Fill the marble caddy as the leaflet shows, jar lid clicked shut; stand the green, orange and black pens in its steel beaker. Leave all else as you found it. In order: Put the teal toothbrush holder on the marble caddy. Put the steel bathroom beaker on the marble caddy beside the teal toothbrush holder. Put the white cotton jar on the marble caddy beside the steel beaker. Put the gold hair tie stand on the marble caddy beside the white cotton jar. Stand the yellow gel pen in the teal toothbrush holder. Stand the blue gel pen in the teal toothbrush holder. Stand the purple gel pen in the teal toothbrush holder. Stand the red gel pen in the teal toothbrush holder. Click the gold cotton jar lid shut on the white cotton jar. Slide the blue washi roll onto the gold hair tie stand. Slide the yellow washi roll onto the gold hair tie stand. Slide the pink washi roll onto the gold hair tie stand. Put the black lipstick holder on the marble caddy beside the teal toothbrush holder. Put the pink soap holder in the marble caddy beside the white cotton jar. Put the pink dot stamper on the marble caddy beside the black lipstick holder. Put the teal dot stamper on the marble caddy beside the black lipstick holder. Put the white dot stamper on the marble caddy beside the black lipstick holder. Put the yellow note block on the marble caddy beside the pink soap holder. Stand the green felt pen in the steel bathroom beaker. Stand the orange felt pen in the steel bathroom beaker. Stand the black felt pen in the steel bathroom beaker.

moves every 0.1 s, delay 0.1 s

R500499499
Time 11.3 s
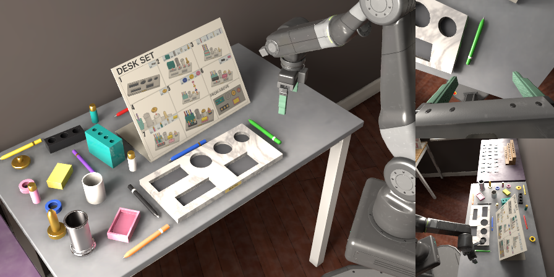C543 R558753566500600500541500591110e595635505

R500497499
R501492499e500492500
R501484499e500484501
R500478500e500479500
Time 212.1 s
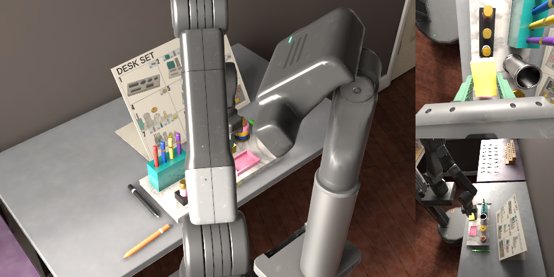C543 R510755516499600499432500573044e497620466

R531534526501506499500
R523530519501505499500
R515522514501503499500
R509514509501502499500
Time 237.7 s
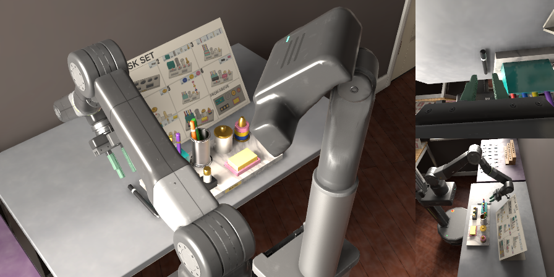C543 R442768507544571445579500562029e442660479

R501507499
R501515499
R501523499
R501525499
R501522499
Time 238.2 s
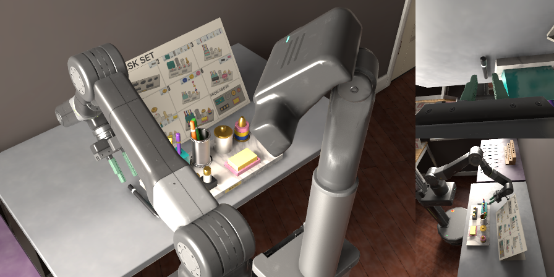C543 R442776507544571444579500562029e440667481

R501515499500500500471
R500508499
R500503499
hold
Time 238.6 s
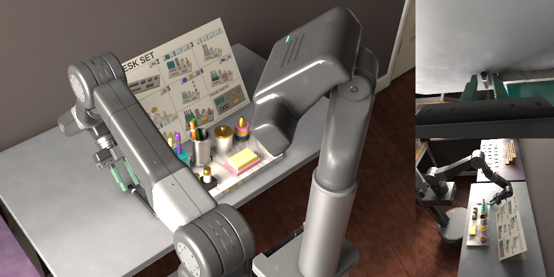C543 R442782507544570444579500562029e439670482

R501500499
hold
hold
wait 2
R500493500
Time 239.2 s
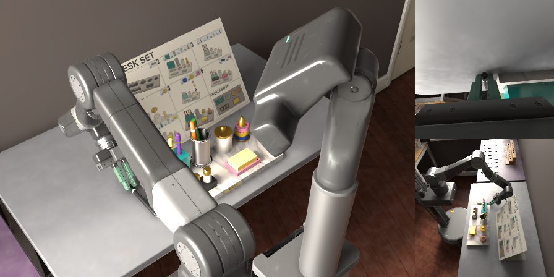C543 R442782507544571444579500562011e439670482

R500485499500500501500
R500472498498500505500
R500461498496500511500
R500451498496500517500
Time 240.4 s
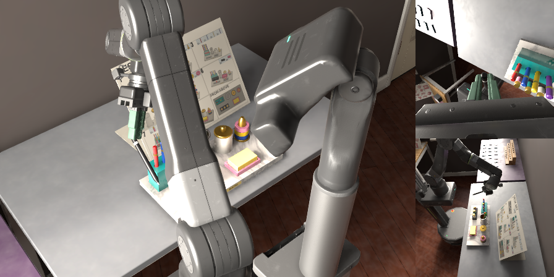C543 R454727501476582449543556570011e479619460

R545480495516496525500
R546482506519496523500
R546481519522497521500
R542481532524497518500
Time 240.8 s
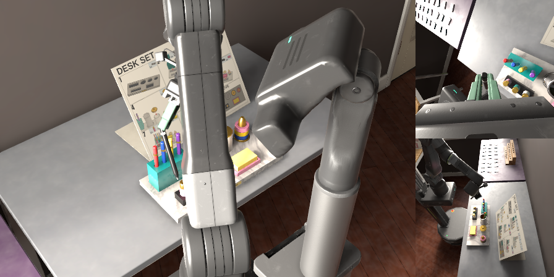C543 R474719504448580471521545587011e497610450

R538482542525497515500
R533487547524498512500
R530491547521499509500
R524499540517500506500
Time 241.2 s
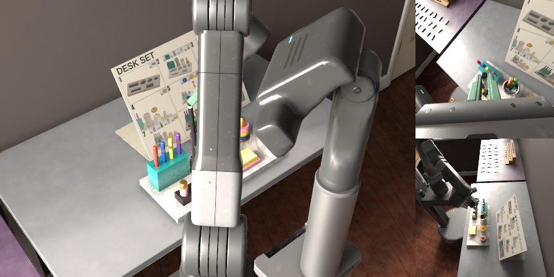C543 R490713523434575496511516598011e507612454

R518507529513500504500
R510511516509500502500
R504511507505501500500
R500507501502501500500
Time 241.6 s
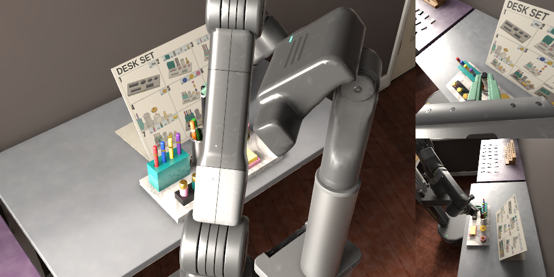C543 R495717532431572506511502599011e511616459

R499502499501500500500
hold
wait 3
R499499498
hold
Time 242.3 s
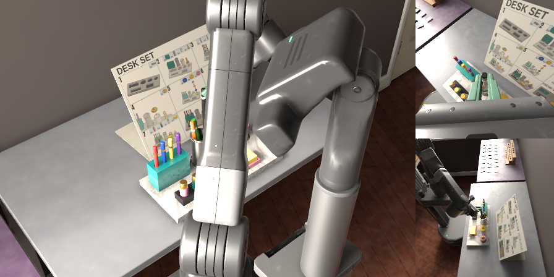C543 R495718532431572507511501599011e511616459

R499499498
hold
hold
R500505498
R501511498500500501500
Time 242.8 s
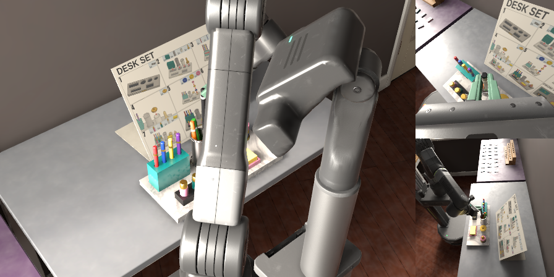C543 R495719532431572507511501599011e511616459

R501517498
R501521498
R500522499
R499522499
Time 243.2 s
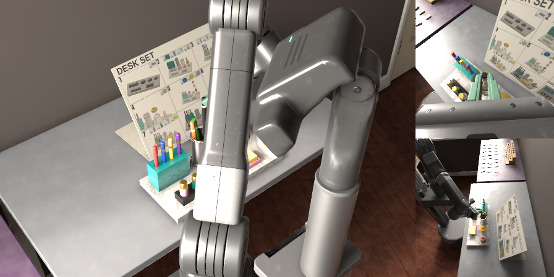C543 R495727532430571507511501599011e513620464

R499522499
R500522498
R500522498
R500521499
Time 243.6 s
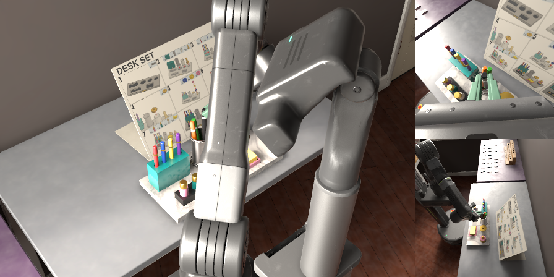C543 R495737532430571507511501599011e514624470

R500519499
R500516499
R500511499
R500507498
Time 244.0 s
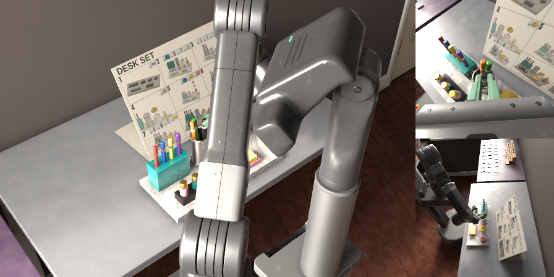C543 R495745532430571507511501599011e515628474

hold
R500500499
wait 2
R500499499501500500510
hold
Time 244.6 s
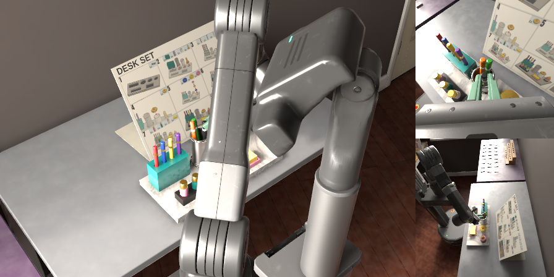C543 R495746532430571507511501599011e515629474

R500499498500500500500
hold
R500498499
R505493499
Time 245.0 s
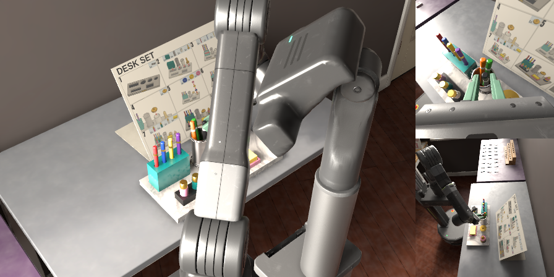C543 R495746532430571507511501599021e515628474

R511487498
R518476497
R521466496500500501540
R522458496500500501540
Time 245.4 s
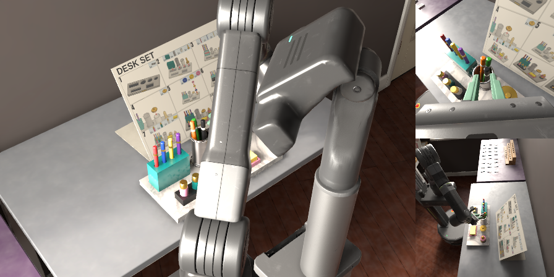C543 R501738531430571507511501599021e518624469

R522456496500500500540
R525461496500500500540
R527469496500500500540
R522483497500500500528
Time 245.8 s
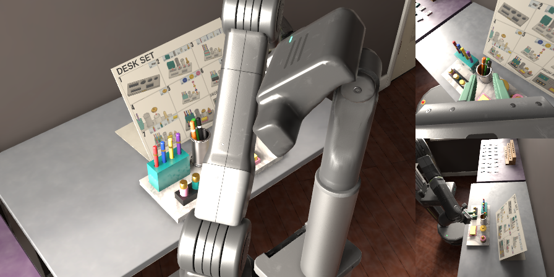C543 R512721530430571508512501599053e520618460

R514495498
R506500498
hold
hold
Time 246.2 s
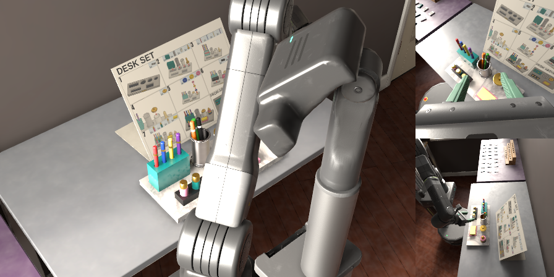C543 R517718529430571508512501599070e522619460

R499500499500500499500
hold
hold
hold
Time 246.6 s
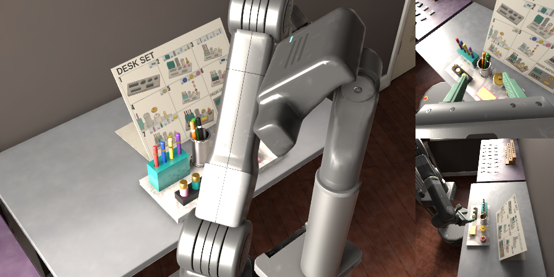C543 R517718529431572507512501599070e522618460

hold
hold
hold
R500499499
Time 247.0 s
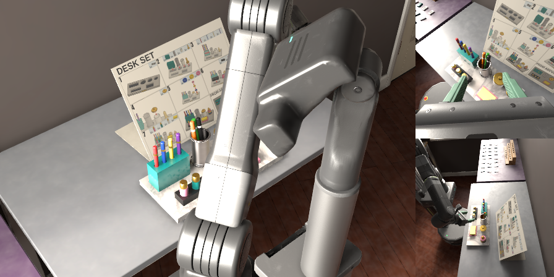C543 R517718529431572507512501599070e522618460

hold
hold
hold
hold
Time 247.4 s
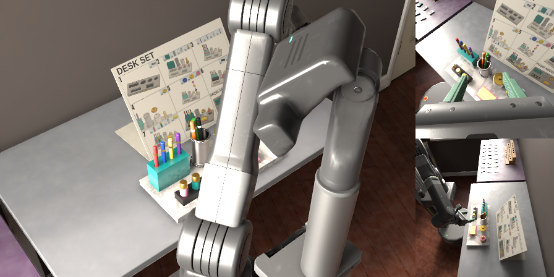C543 R517718529431572507512501599070e522618460

done
